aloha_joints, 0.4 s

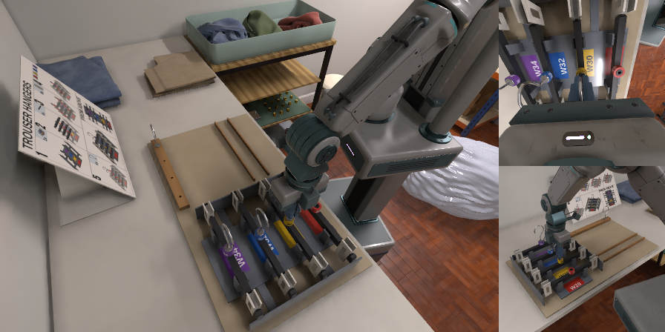R joints -71 39 -38 107 33 45 89, 423 331 122, 0 0 -100, -96 -29 0, 4. Torso joints 522. Base. Camera 602 630 647, -16 -64 -75, -98 20 4
[-1.235, 0.678, -0.658, 1.871, 0.571, 0.792, 1.545, 0.03, 0.522, 0.000, 0.000, 0.000]

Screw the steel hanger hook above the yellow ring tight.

[-1.067, 0.620, -0.429, 1.869, 0.372, 0.737, 0.828, 0.54, 0.522, 0.000, 0.000, 0.000]
